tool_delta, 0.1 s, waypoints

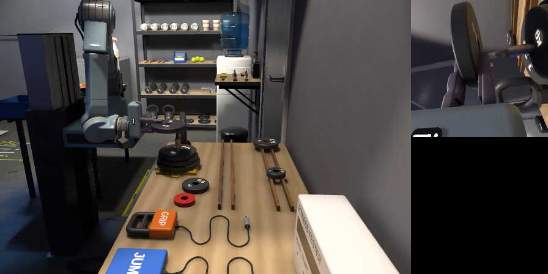R -144 283 953, 100 2 -7, -2 100 0, 16. Base. Camera 424, 0 31 95, 100 1 0

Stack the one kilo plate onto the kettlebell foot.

R472501519501500499485 B500500500
